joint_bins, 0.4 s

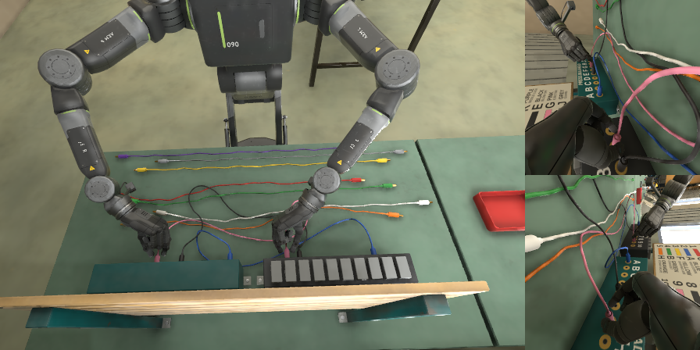R joints 89 47 -122 70 3 23 24, 631 -277 61, 72 1 -69, -1 100 1, 9, tips 15 30 124, 15 64 125, 6 43 74, -10 41 66, -21 39 60. L joints 87 29 -119 75 9 1 24, 639 85 60, 75 -3 -66, 3 100 -1, 9, tips 16 -30 124, 16 -63 126, 7 -44 69, -10 -41 62, -22 -40 55. Torso joints 327. Base. Camera 832 32 809, -50 -1 -87, 4 100 -3

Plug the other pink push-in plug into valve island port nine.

128 128 128 127 128 128 128 25 128 128 128 128 128 128 128 128 128 128 128 128 128 128 128 133 127 121 131 132 129 133 0 127 123 128 128 134 128 128 129 130 128 128 129 128 129 130 128 128 128 128
